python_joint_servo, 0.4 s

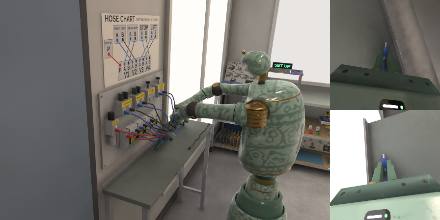R joints 96 16 -124 56 -136 97 -73, 628 -311 20, 10 -62 -78, -99 -7 -8, 12. L joints 96 -6 -128 53 -135 93 -74, 633 114 20, 36 54 -76, 89 -45 10, 12. Torso joints 282. Base. Camera -4 1480 773, 38 -87 -32, -91 -41 3
right.servo_j([1.672, 0.288, -2.164, 0.978, -2.374, 1.689, -1.282])
right.gripper.move(0.012)
left.servo_j([1.671, -0.099, -2.229, 0.923, -2.362, 1.623, -1.283])
left.gripper.move(0.012)
torso.move(0.282)
base.move(0.000, 0.000, 0.000)

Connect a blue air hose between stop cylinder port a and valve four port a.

right.servo_j([1.811, 0.491, -2.134, 1.307, -2.428, 1.606, -1.197])
right.gripper.move(0.000)
left.servo_j([1.840, -0.155, -2.275, 1.166, -2.382, 1.767, -1.240])
left.gripper.move(0.000)
